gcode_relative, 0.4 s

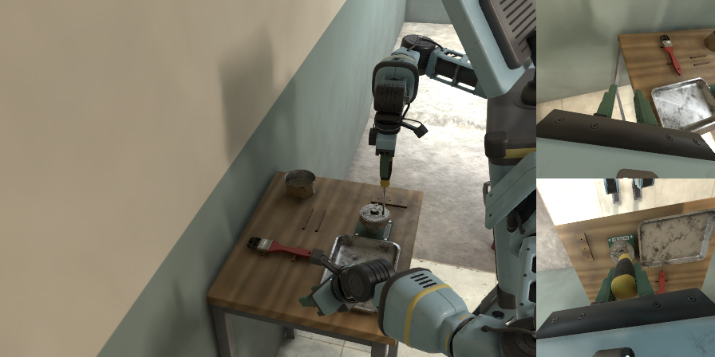R 355 -69 234, 0 1 -100, -8 100 1, 29. L 438 367 179, 64 -30 -71, -42 -91 1, 31. Base. Camera 209 1133 1053, 30 -76 -57, -94 -33 -7

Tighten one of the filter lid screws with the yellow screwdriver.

T1 G91 G1 X0.1 Y-0.2 Z-5.2 A-0.2 B-0.2 C-0.1 S0.8
